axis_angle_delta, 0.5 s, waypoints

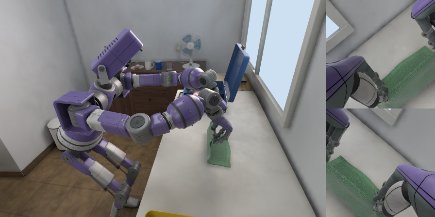R 671 -89 133, -28 -1 -96, 94 18 -28, 0, tips 16 36 125, 22 50 126, 4 49 125, -13 48 122. L 662 75 132, -28 -1 -96, -96 9 27, 0, tips 16 -38 124, 22 -52 126, 4 -40 121, -13 -47 122. Base. Camera 631 -801 690, -24 84 -49, 97 23 -7

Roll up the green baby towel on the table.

right position: -0.5 0.0 1.9; rotation: 0.08 -1.00 0.01 3.7; thumb: 0.4 3.8 -2.0; index: -0.3 -2.3 -1.2; middle: 0.1 -1.0 -0.6; ring: 0.0 0.0 0.0
left position: -0.4 0.0 1.8; rotation: 0.07 -0.99 -0.14 3.4; thumb: 0.3 -3.6 -1.9; index: -0.5 2.6 -1.3; middle: 0.1 0.1 -0.1; ring: 0.0 -0.1 0.0
base: 0.0 0.0 0.0
